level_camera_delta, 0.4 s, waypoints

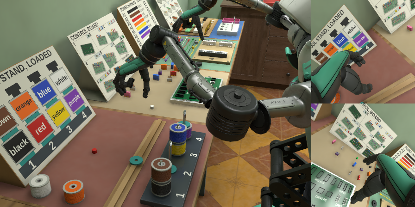R 138 409 1370, 0 100 0, -95 1 30, 96, tips 15 -12 123, 23 106 124, 6 106 125, -10 40 67, -21 39 60. L -70 469 959, 0 100 -1, 94 -1 -35, 61, tips 15 -9 124, 23 -84 125, 6 -84 125, -10 -40 66, -22 -40 59. Base. Camera 1436, 0 47 88, 100 0 0

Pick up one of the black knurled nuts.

R500500500500500500500t500500500i500500500m500500500r500500500l500500500 L455492649501503501501t500501500i500500500m500500500r500500500l500500500 B500500500
